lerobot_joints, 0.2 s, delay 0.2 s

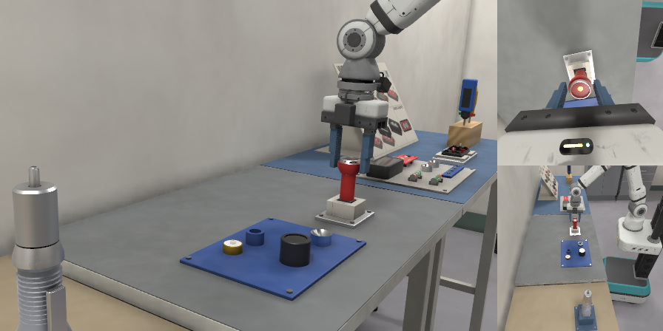R joints -17 18 114 0 48 -80, 503 135 906, 1 0 -100, -99 -12 -1, 51. Torso joints 410. Camera -62 930 1121, 71 -67 -23, -68 -73 4
{"j1.pos": -17.0, "j2.pos": 18.1, "j3.pos": 113.7, "j4.pos": 0.1, "j5.pos": 47.7, "j6.pos": -80.0, "grip.pos": 47, "t1.pos": 409.7}

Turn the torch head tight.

{"j1.pos": -16.9, "j2.pos": 18.0, "j3.pos": 113.7, "j4.pos": 0.3, "j5.pos": 47.9, "j6.pos": -121.2, "grip.pos": 31, "t1.pos": 409.7}
